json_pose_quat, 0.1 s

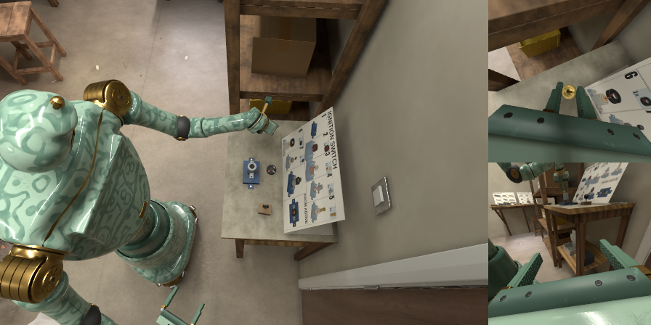R 336 -251 747, 32 94 -7, 94 -30 18, 110. L 537 457 913, 30 50 -81, 86 -51 0, 26. Base. Camera 520 -196 1939, -5 41 -91, 99 17 2
{"right": {"position": [0.336, -0.251, 0.747], "rotation": [0.345, -0.553, -0.479, -0.588], "gripper": 0.110}, "left": {"position": [0.537, 0.457, 0.913], "rotation": [0.150, -0.828, -0.470, -0.268], "gripper": 0.026}, "base": [0.000, 0.000, 0.000]}

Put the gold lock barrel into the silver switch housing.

{"left": {"position": [0.531, 0.429, 0.930], "rotation": [0.129, -0.862, -0.403, -0.278], "gripper": 0.000}}
